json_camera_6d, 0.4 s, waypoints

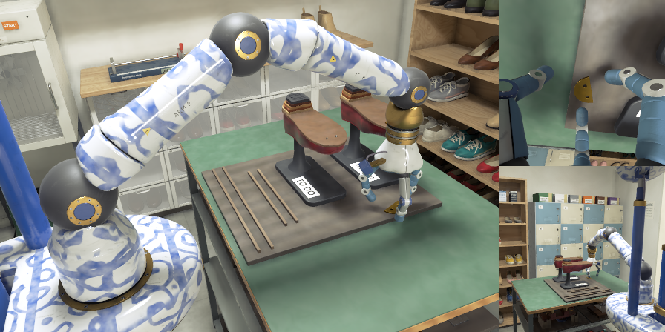R 303 75 871, 5 86 50, -1 -50 86, 70, tips 0 -49 147, 35 21 143, -34 20 141. Base. Camera 566, -7 -86 -50
{"arm": {"position": [0.303, 0.075, 0.871], "rotation": [-0.998, 0.052, 0.019, -0.010, -0.503, 0.864], "gripper": 0.070, "thumb": [0.000, -0.049, 0.147], "index": [0.035, 0.021, 0.143], "middle": [-0.034, 0.020, 0.141]}, "base": [0.000, 0.000, 0.000]}

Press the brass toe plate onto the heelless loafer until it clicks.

{"arm": {"position": [0.310, 0.076, 0.877], "rotation": [-0.989, -0.018, 0.149, 0.137, -0.505, 0.852], "gripper": 0.045, "thumb": [0.000, -0.030, 0.133], "index": [0.025, 0.015, 0.132], "middle": [-0.025, 0.014, 0.133]}, "base": [0.000, 0.000, 0.000]}
